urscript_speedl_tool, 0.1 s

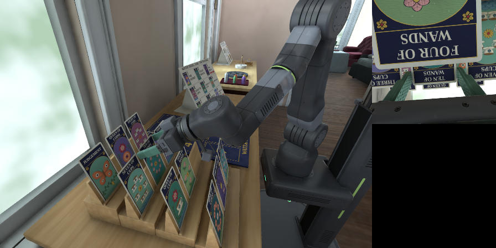R -103 301 423, -82 53 22, -26 0 -97, 80. Base. Camera 467, 0 48 88, 100 0 0

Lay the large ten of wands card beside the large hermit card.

speedl(in_tool([-0.090, -0.002, -0.047, 0.00, 0.00, 0.00]), a=5)
rq_move(77)
set_base([0.000, 0.000, 0.00])
